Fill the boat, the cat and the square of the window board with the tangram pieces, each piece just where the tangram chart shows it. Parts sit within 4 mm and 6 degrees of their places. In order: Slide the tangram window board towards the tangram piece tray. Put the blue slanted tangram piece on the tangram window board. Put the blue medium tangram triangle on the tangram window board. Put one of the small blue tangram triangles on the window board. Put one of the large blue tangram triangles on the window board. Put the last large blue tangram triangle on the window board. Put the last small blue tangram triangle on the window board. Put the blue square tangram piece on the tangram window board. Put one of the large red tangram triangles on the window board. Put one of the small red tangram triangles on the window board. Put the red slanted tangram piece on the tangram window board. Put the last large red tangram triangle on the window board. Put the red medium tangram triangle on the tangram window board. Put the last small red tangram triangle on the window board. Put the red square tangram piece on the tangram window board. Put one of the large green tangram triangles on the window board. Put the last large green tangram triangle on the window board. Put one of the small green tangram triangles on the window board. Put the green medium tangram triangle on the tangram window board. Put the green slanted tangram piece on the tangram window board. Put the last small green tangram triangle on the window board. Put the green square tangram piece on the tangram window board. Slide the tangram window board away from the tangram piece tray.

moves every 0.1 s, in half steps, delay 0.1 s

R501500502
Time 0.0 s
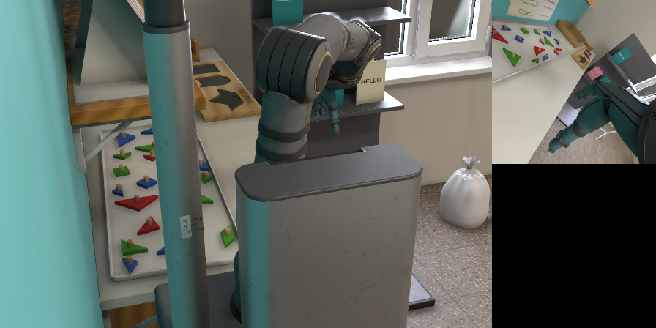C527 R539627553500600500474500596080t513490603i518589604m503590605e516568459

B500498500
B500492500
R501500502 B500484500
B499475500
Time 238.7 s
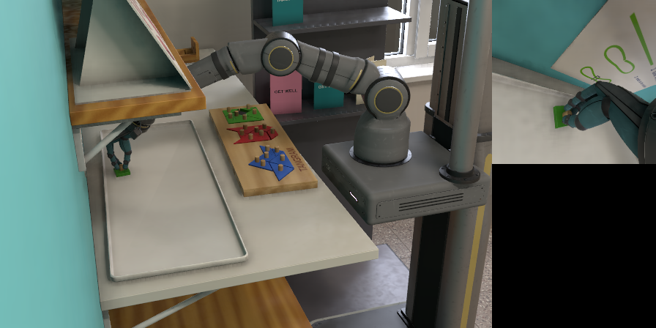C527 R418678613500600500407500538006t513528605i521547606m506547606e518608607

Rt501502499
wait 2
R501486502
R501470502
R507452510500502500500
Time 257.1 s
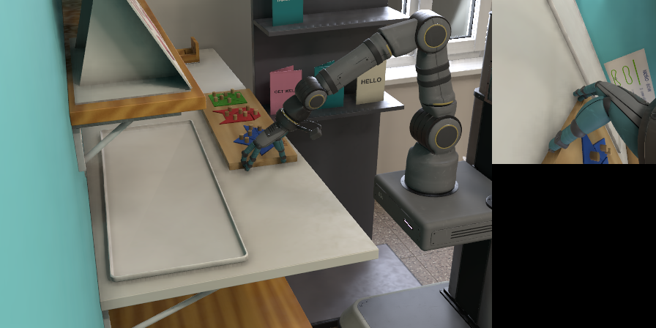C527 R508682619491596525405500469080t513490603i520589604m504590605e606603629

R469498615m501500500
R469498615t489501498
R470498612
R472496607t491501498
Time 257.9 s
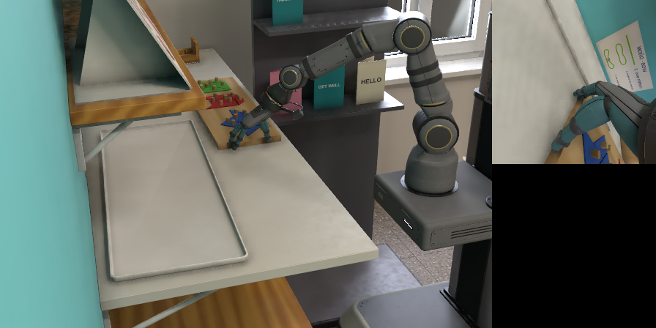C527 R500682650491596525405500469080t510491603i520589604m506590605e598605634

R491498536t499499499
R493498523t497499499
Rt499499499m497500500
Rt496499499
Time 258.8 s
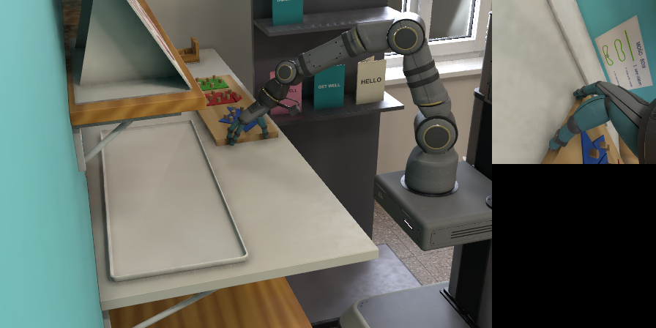C527 R498682656491596526405500467080t514490602i520589604m508590605e596606636

R494498521t496500499m494500500
R490498534m494499500
R488498548t498500500
R483500566t496501500m493499500
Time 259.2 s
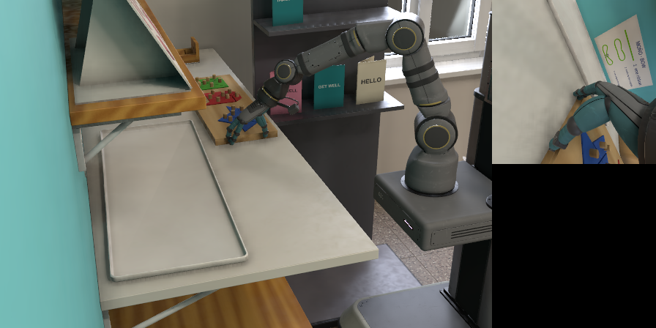C527 R497682659491596526405500467080t513490601i520589604m506591605e595607637

R481498576t501502500m494498500
R477500591t497504500
R476498601501504502500t498504501
R475498608m496497501
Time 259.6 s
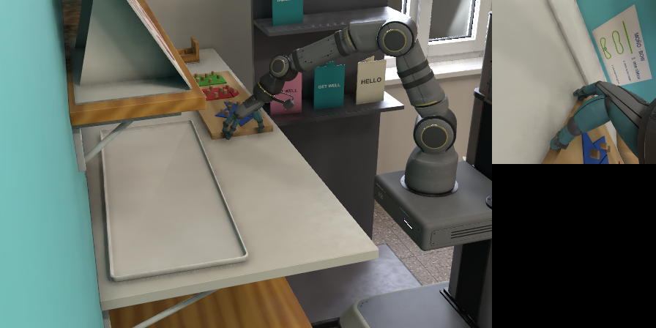C527 R495682668491596525406500467080t513492602i520589604m504591605e592608640

R473498609
R474498606501504502500t501502500m497496501
R476498601t498502500
R478500593t499502500
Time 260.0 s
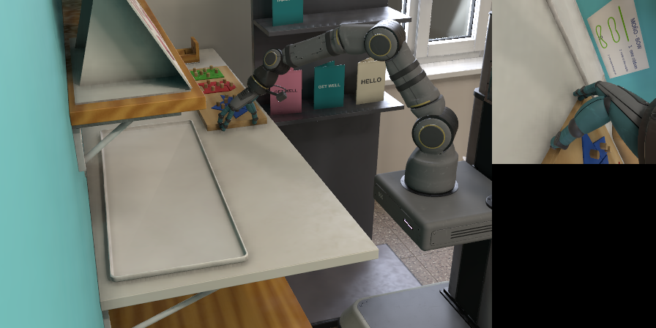C527 R491682683492596525405500468080t514493602i520589604m505591605e586613646

R482500582t497501500m497496501
R485500570t498501500
R488500557t495502500m497496500
R490500543t496502500
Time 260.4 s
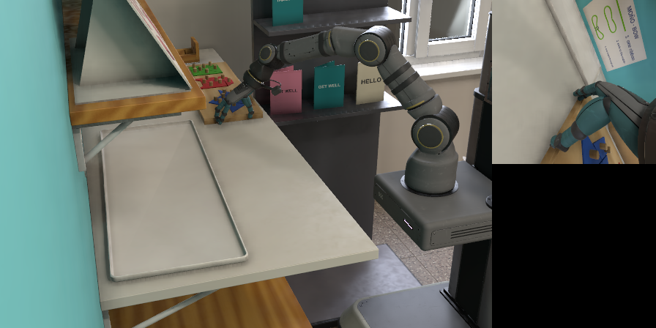C527 R488682695492596525405500468080t514494603i520589604m505591605e581618652

R493500532m497495500
R495500522
R497500517
hold
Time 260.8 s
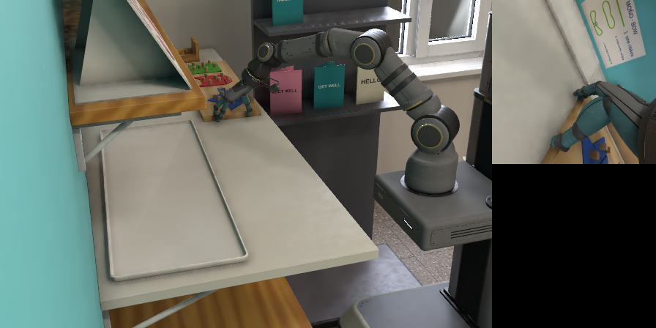C527 R487682699492596525405500469080t513494603i520589604m505590605e579621655

hold
Rm497496501
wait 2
R500498504
R503496496m497496501
R506488481
R511474463
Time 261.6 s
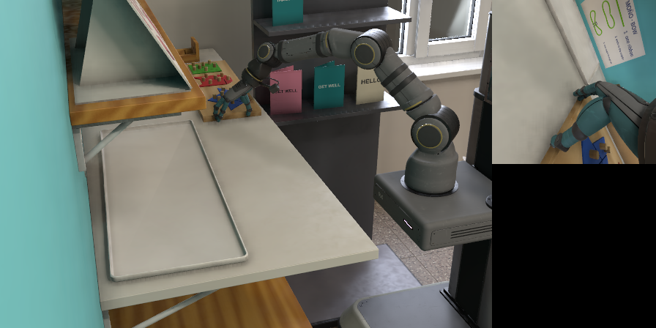C527 R487681698491596526405500469080t512495603i520589604m504588606e579620655

R518458436t499500501
R523444414t502496501m501502500
R528436393m502503499
R533434380t502496500m503503499
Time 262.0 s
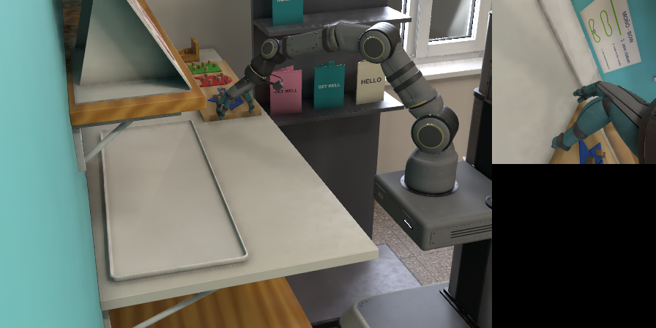C527 R490675689491596526405499469080t511493603i520589604m503587606e583616650

R534442373t501497500
R535450374m501501500
R530462388
R527472405
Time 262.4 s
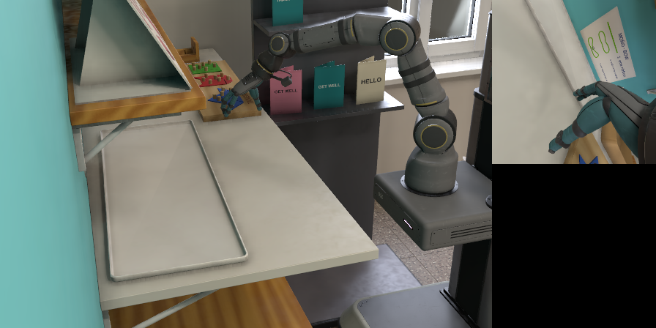C527 R495667670491596526405499469080t513489603i520589604m506589605e593608640

R519484429
R512490452
hold
hold
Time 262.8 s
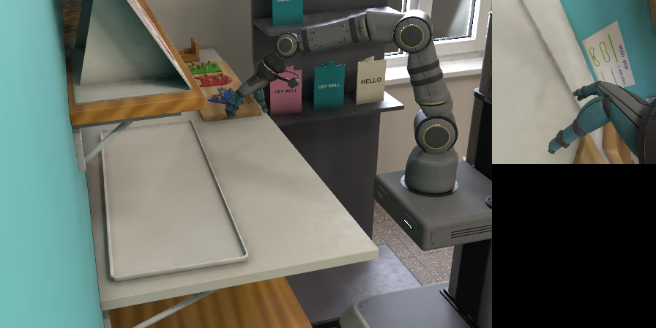C527 R498664659491596526405499469080t513489603i520589604m506590605e600605636

hold
R499500498
hold
hold
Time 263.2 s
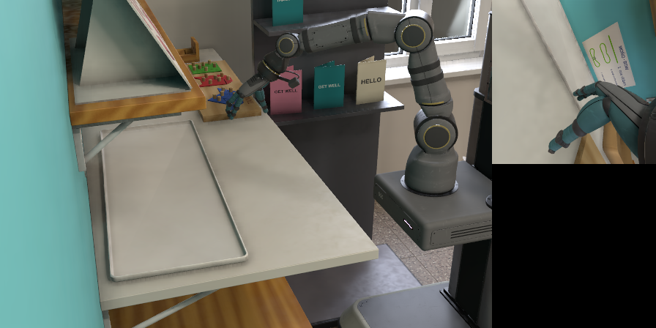C527 R498664658491596526405500469080t513489603i520589604m506590605e601605635

hold
hold
hold
hold
